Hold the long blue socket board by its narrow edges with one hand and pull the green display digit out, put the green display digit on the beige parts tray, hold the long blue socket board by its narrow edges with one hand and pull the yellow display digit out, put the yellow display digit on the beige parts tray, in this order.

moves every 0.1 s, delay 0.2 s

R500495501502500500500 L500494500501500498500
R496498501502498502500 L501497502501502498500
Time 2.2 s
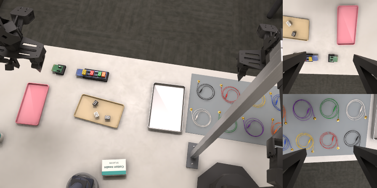C567 R586686343500600499401500517066 L418672346499600500401499517066

R490502501501495504500 L503503505501506499500
R482507502501490509500 L506509509501511499500
R473512502502486512494 L509516513500516499478
R467514503502484516500 L512520517501520499500
R463514503503484517500 L515519520501523498500
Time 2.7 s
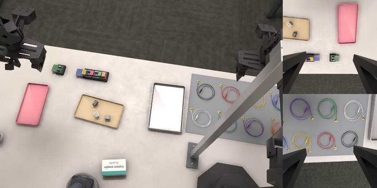C567 R583687344495600500401495511062 L419673348500600500403500524062

R462512503503484518500 L516520521502524498500
R460511503504484518500 L516520522501524498500
R460510503505484519500 L517520522502524498500
R460510503505485519500 L517520522502525498500
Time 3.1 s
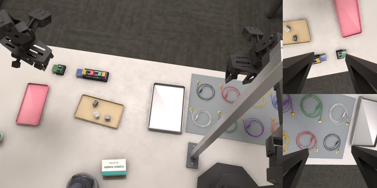C567 R573691344478597500403478493060 L423680353500600500412500548044

R461509502506486520500 L517520522502525498500
R462507502507487520500 L516520522502525498500
R462505502508488520500 L516519523501524498500
R463504502509488520500 L516519522501524498500
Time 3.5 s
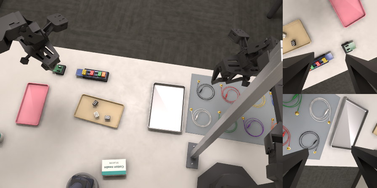C567 R561694345459591499412460475060 L427688358501600500429500570044

R463503503510489520500 L517519522501524498500
R463501504511490520500 L517519521502525498500
R463500506512492520500 L517520521502525498500
R464499507513493520500 L517521520502525498500
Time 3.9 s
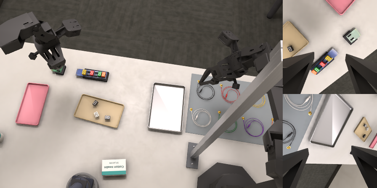C567 R550696345441580501426446460060 L431696364501600500450500587044

R465498507514495520500 L516522519502524498500
R467497508515496519500 L516523517502524498500
R469497509516498519500 L514525512501524498500
R472496510516500518500 L511528506500524499500
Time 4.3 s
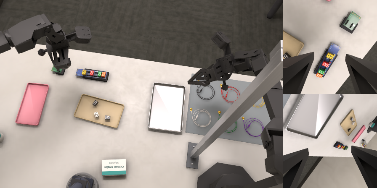C567 R540696347425566505442439446060 L435704369501600500476500597044

R477496510515501516500 L508527502500522500500
R483497510512502512500 L506524500500519500500
R489498507508503508500 L505519499500515500500
R494499505504502505500 L504514499500511499500
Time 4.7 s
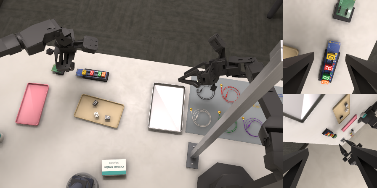C567 R531695350414550514454440434060 L438713371501600499501501600044

L503508499501507499500
R498499501
hold
hold
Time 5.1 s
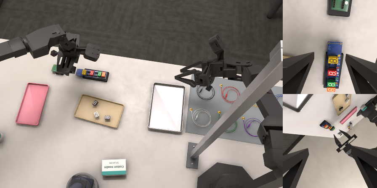C567 R530695351412545518456441432060 L439718371500600499513501599044

L502499500
L503502505500500499500
L505507510500498499500
L506514514500497499500
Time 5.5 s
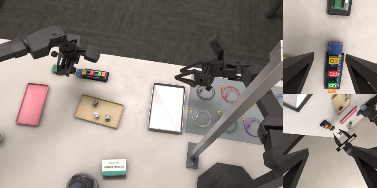C567 R530695351412545518456441432060 L439718371500600499513501599044

L506519515500496500500
L503522511500497500500
L500522505499498500500
L500518503500499500500
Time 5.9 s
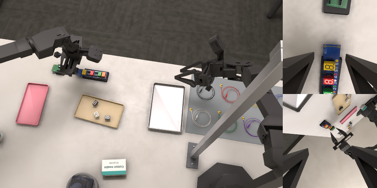C567 R530695351412545518456441432060 L439725373498600497511503599044

L499514502
L500509501
hold
L500501501
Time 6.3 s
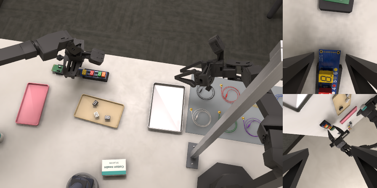C567 R530695351412545518456441432060 L439730374498600497510503599044

L500500501501499499460
L500499501501499499460
L500498501501499499462
hold
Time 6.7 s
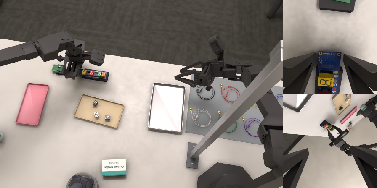C567 R530695351412545518456441432060 L439731374498600497510503599029

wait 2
R494496495502497504500 L504475503502500497500
R490494489504494507500 L510455502503500493500
R484493481506490511500 L519442493503500488500
R481493476508488513500 L532434482503499481500
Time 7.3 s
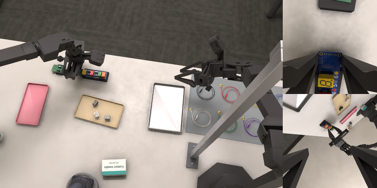C567 R529694351412544517457441431060 L439731374497600497510504599029

R480492473510487515500 L544431472502499476500
R481490473511487517500 L552434464501499472500
R484489473511489518500 L555437461501498471500
R486487475511490518500 L556437459500498470500
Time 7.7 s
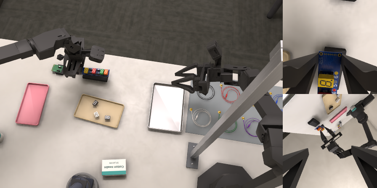C567 R524693344405531509474444421060 L447720368511599496509503600029

R488487476512492518500 L556436458500498470500
R490486477513494519500 L556436456500498469500
R491485479514495519500 L555435456500498469500
R493484481514497520500 L554434456500498469500
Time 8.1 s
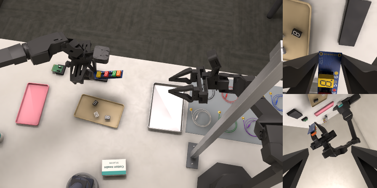C567 R520690336401513501493452413060 L463708357536593495508503600029

R495483482514499519500 L554430457500498469500
R497483483514500519500 L554429458500498468500
R499483485514502519500 L555437458499498469500
R500484486514503519500 L557445459499498470500
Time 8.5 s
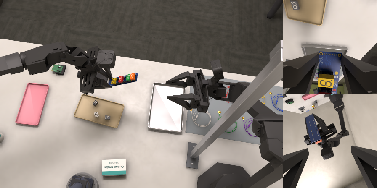C567 R518685330400493499504466406060 L480697344560580494506503600029

R502484488514505518500 L558451461499498471500
R504484489514506518500 L557460465499498473500
R506484490514508517500 L552477475499498478500
R507485491513509516500 L545488485499498482500
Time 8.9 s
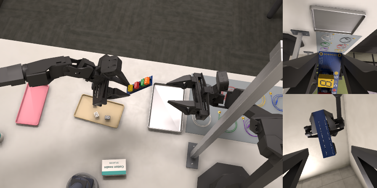C567 R518681326403475499505483402060 L496685332580560494505503600029

R507487493511508514500 L536494493499499487500
R506490495508507511500 L527495497499499490500
L518492498
R502496498
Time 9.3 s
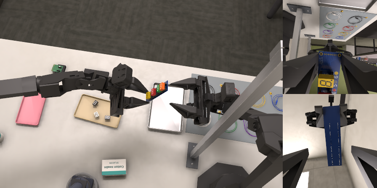C567 R520676324409460503498498400060 L509685327588547495504503600029

hold
hold
R494493499501498498500
R487488498502497495500
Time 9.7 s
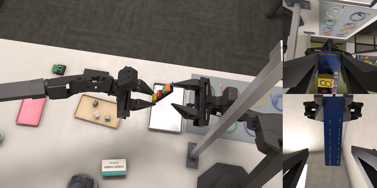C567 R521676324410456504496500400060 L512686327589545495504504600029

R481485498502496494500
R479480498503496495488
R481481498
R483482499504499498500
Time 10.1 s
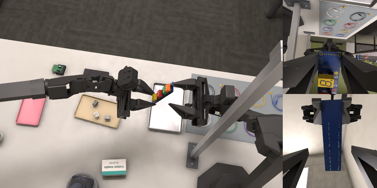C567 R517675323408461502499497400060 L512686327589545495504504600029

R486484499
R488484499
hold
hold
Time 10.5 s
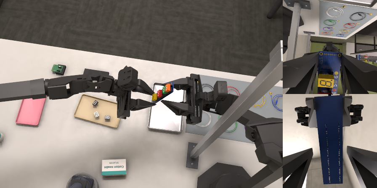C567 R512673323407463501500497400048 L512686327589545495504504600029

hold
R499488499504500502460
R500488499504500502460
R500489499504500501460
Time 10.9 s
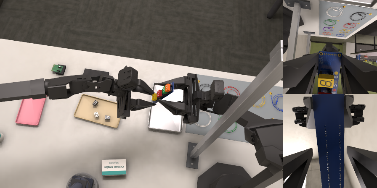C567 R511672323407464501500497400048 L512686327589545495504504600029

R500489499504500501462
hold
hold
hold
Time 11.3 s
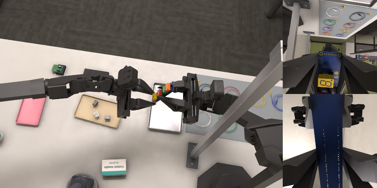C567 R510672323407464501501497400026 L512686327589545495504504600029

hold
L503487498501500497510
L503487498501500497509
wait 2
L497479501501500496500
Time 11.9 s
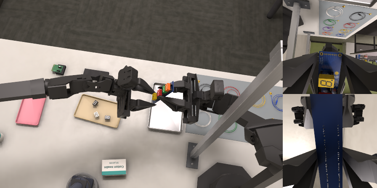C567 R510672323407464501501497400026 L512686327589545495504504600038

L487465503501499495500
L479451503501499494500
L475434503
L484426501502500494500
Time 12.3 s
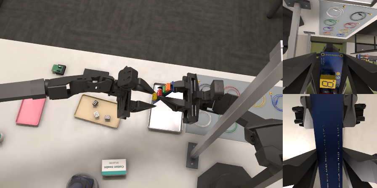C567 R510672323407464500501497400026 L511687327589546494504504600038

L499437497502500496500
L512446496502500498491
L517446497503500497500
L517457497
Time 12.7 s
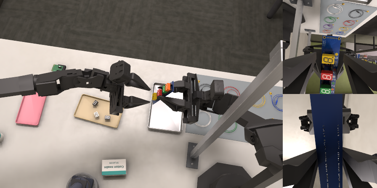C567 R510672323407464500501497400026 L508675327589545495503505600038

L513467498
L508473498
L505480498
hold
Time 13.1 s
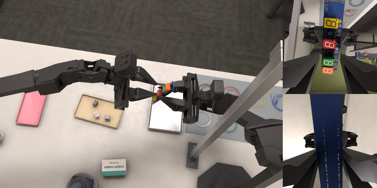C567 R510672323407464500501497400026 L512665327589545496503503600029

hold
hold
L502488497
L505489497
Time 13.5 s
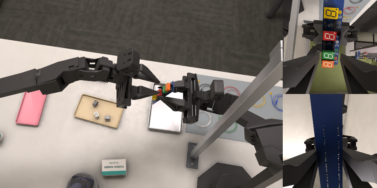C567 R510672323407463500501497400026 L513663327589545496503502600029

L507489497
L508490497501501498500
L508491497
L507491497
L505490497
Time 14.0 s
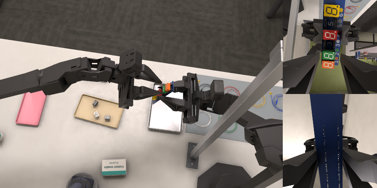C567 R510672323407463500501497400026 L515664327589545496503502600029

L503489497
hold
hold
L501488498500500498471
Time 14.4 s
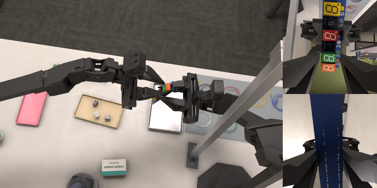C567 R510672323407463500501497400026 L517664326589545496504502600029

hold
hold
L500488498
L499486499
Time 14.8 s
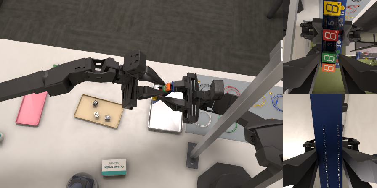C567 R510672323407463501500497400026 L517664326589546496504502600018

L493475500501500495500
L487463502502500493500
L483460502
L481458502
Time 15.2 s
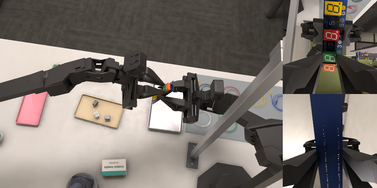C567 R510672323407464500501497400026 L517664326589545496504502600018

L479457503
L479456504
L480457503
L482460501
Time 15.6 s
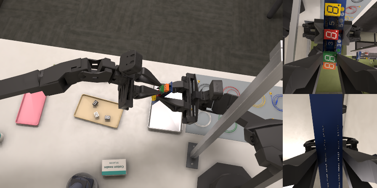C567 R510672323407464500501498400026 L513663326589545496504501600018

L485462500
L487463500
hold
L491464500
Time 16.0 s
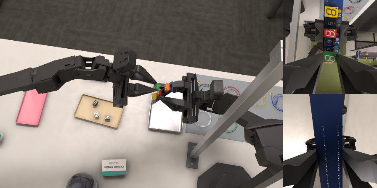C567 R510672323407464500501498400026 L511662326589545496504501600018

L490463500
L482460501
L472458502502500495500
L459466504502500500500
L451480506502500507500
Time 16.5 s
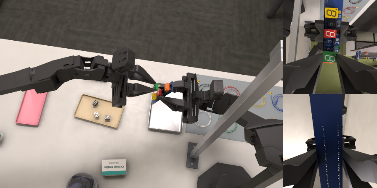C567 R510672323407464500501498400026 L509662326589546496504501600018

L454505507502501514500
L461526509502501519500
L466537510502501522500
L466540511502501524500
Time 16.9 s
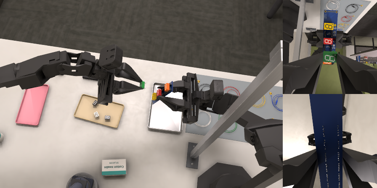C567 R510672323407464500501498400026 L498665328583556495505501600018

L466543512502501525500
L466548512502501526500
L467553512502501527500
L467553512503501528500
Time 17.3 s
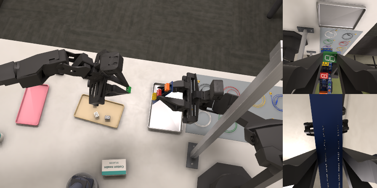C567 R510672323407464500501498400026 L489679331566575495507500600018

L467552512503501528500
L467551511503501528500
L469549511502501527500
L471547511502501526500
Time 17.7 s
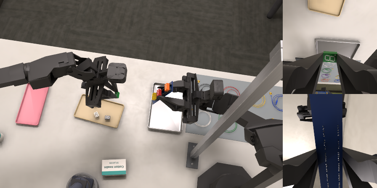C567 R510672323407464500501498400026 L478697334540592497508500600018

L477544509502501523500
L484540506503502520500
L491532504502501515500
L497522501502501510500
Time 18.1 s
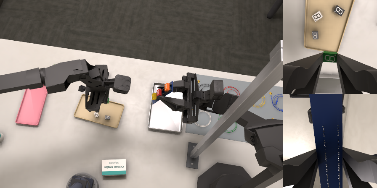C567 R510672323407464500501498400026 L469713336512599498510501600018

L501511500
hold
L504496500501500500500
hold
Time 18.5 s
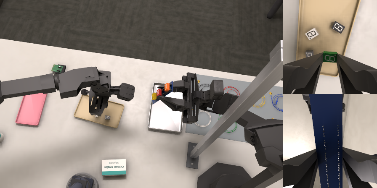C567 R510672323407464500501498400026 L467722337499600499511501599018

hold
L502502499
L501510498500500499500
L500516497
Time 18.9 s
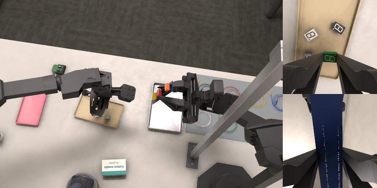C567 R510672323407464500501498400026 L467723337498600499511501599018

L498518497500500500500
L499515497
L500510498
hold
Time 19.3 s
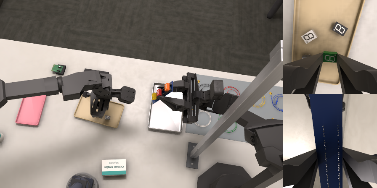C567 R510672323407464500501498400026 L466727337498600499511501599018

L501502499
hold
hold
L501499499500500499511
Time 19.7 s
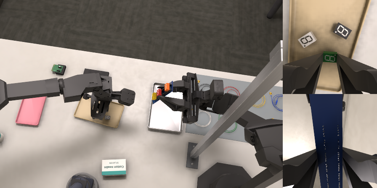C567 R510672323407464500501498400026 L466730337498600499511501599018

hold
hold
hold
hold
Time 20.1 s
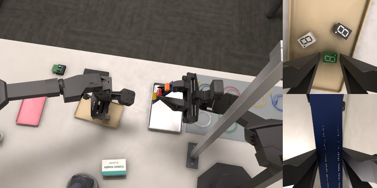C567 R510672323407464500501498400026 L466730337498600499511501599029

hold
L504473500501500496500
L508451501502500493500
L512435499501500487500
L519422497501500480500
L525418495500499473500
L529422494500499469500
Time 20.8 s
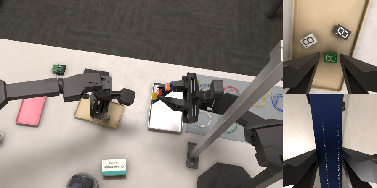C567 R510672323407464500501498400026 L467725336500600498511502599029

L529426492499498468500
L530427490499498467500
L530426489499498467500
L530425489499499467500
